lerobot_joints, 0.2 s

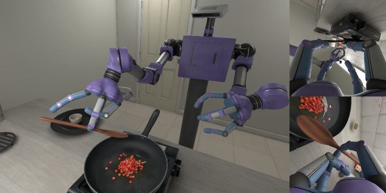R joints 62 11 55 30 -99 90, 895 -416 1119, 57 -16 -81, 26 -89 36, 85, tips 0 35 122, 25 0 174, 0 139 161, 3 -1 169. L joints 37 -6 86 93 -111 -51, 703 -24 1126, 23 -89 -40, 44 46 -77, 84, tips 0 52 179, 52 0 179, 0 -51 179, -51 0 178. Camera 1289 -127 1449, -88 -22 -41, -26 96 5
{"right_j1.pos": 62.5, "right_j2.pos": 10.6, "right_j3.pos": 55.2, "right_j4.pos": 30.5, "right_j5.pos": -98.8, "right_j6.pos": 90.2, "right_grip.pos": 43, "right_thumb_x.pos": 0.0, "right_thumb_y.pos": 34.7, "right_thumb_z.pos": 122.3, "right_index_x.pos": 25.4, "right_index_y.pos": -0.4, "right_index_z.pos": 174.3, "right_middle_x.pos": 0.0, "right_middle_y.pos": 138.9, "right_middle_z.pos": 161.3, "right_ring_x.pos": 3.3, "right_ring_y.pos": -0.7, "right_ring_z.pos": 168.9, "left_j1.pos": 37.4, "left_j2.pos": -6.0, "left_j3.pos": 85.7, "left_j4.pos": 92.7, "left_j5.pos": -111.1, "left_j6.pos": -50.9, "left_grip.pos": 43, "left_thumb_x.pos": 0.0, "left_thumb_y.pos": 51.9, "left_thumb_z.pos": 178.9, "left_index_x.pos": 51.6, "left_index_y.pos": 0.2, "left_index_z.pos": 178.7, "left_middle_x.pos": -0.1, "left_middle_y.pos": -51.5, "left_middle_z.pos": 179.2, "left_ring_x.pos": -50.8, "left_ring_y.pos": 0.3, "left_ring_z.pos": 178.3}

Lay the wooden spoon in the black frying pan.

{"right_j1.pos": 65.0, "right_j2.pos": 2.4, "right_j3.pos": 47.3, "right_j4.pos": 11.5, "right_j5.pos": -91.0, "right_j6.pos": 101.8, "right_grip.pos": 43, "right_thumb_x.pos": 0.0, "right_thumb_y.pos": 34.7, "right_thumb_z.pos": 122.3, "right_index_x.pos": 16.9, "right_index_y.pos": 0.0, "right_index_z.pos": 169.5, "right_middle_x.pos": 0.0, "right_middle_y.pos": 139.1, "right_middle_z.pos": 161.2, "right_ring_x.pos": 14.8, "right_ring_y.pos": -0.9, "right_ring_z.pos": 159.3, "left_j1.pos": 37.4, "left_j2.pos": -6.0, "left_j3.pos": 85.7, "left_j4.pos": 92.7, "left_j5.pos": -111.1, "left_j6.pos": -50.9, "left_grip.pos": 43, "left_thumb_x.pos": 0.0, "left_thumb_y.pos": 51.9, "left_thumb_z.pos": 179.0, "left_index_x.pos": 51.3, "left_index_y.pos": 0.2, "left_index_z.pos": 179.0, "left_middle_x.pos": -0.1, "left_middle_y.pos": -51.4, "left_middle_z.pos": 179.2, "left_ring_x.pos": -51.1, "left_ring_y.pos": 0.4, "left_ring_z.pos": 178.0}
